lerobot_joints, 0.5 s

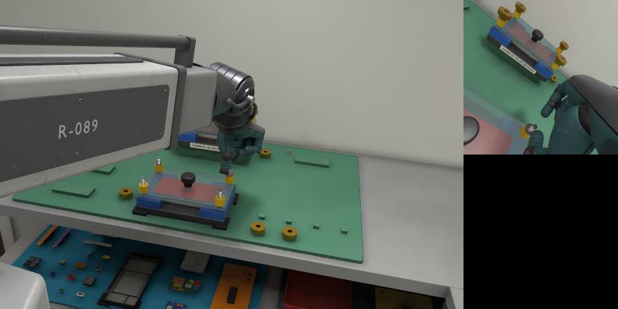R joints 32 77 73 11 -41 -17, 618 -307 87, 0 0 -100, 94 -34 0, 6, tips 18 29 104, 18 66 105, 6 34 81, -8 29 70, -18 31 63. Torso joints 710. Base. Camera -166 -246 536, 88 -7 -47, -5 -100 5
{"j1.pos": 31.6, "j2.pos": 77.2, "j3.pos": 73.2, "j4.pos": 10.5, "j5.pos": -41.3, "j6.pos": -17.4, "grip.pos": 7, "thumb_x.pos": 18.1, "thumb_y.pos": 28.9, "thumb_z.pos": 104.5, "index_x.pos": 18.2, "index_y.pos": 65.8, "index_z.pos": 105.4, "middle_x.pos": 6.3, "middle_y.pos": 34.3, "middle_z.pos": 81.2, "ring_x.pos": -7.8, "ring_y.pos": 29.1, "ring_z.pos": 70.4, "little_x.pos": -17.5, "little_y.pos": 30.7, "little_z.pos": 62.7, "t1.pos": 710.2, "forward.pos": 0.0, "left.pos": 0.0, "turn_left.pos": 0.0}

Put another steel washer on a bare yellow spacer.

{"j1.pos": 31.7, "j2.pos": 78.6, "j3.pos": 70.2, "j4.pos": 10.3, "j5.pos": -42.7, "j6.pos": -17.1, "grip.pos": 10, "thumb_x.pos": 17.1, "thumb_y.pos": 27.7, "thumb_z.pos": 104.5, "index_x.pos": 18.0, "index_y.pos": 68.4, "index_z.pos": 105.6, "middle_x.pos": 6.4, "middle_y.pos": 36.1, "middle_z.pos": 86.7, "ring_x.pos": -8.5, "ring_y.pos": 31.6, "ring_z.pos": 77.8, "little_x.pos": -18.0, "little_y.pos": 32.5, "little_z.pos": 70.8, "t1.pos": 710.2, "forward.pos": 0.0, "left.pos": 0.0, "turn_left.pos": 0.0}
